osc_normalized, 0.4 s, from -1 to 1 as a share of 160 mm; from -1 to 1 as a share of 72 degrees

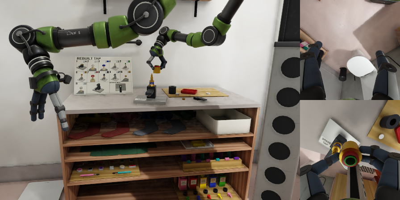R 635 -255 197, 0 0 -100, -33 -94 0, 38, tips 0 -28 129, 12 27 130, -12 27 130. L 443 593 129, 0 0 -100, -100 0 0, 126, tips 0 75 145, 12 -74 147, -12 -74 147. Base. Camera -142 906 344, 56 -79 -24, -81 -58 1

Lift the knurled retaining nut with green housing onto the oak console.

[0.004, -0.152, -0.098, 0.007, 0.001, -0.223, 0.63, 0.000, 0.000, 0.000, 0.000, 0.000, 0.000, 0.000, 0.000, 0.000, 0.000, 0.000, 0.000, 0.000, 0.000, 0.000, -1.00, 0.000, 0.000, 0.000, 0.000, 0.000, 0.000, 0.000, 0.000, 0.000, 0.000, 0.000, 0.000]
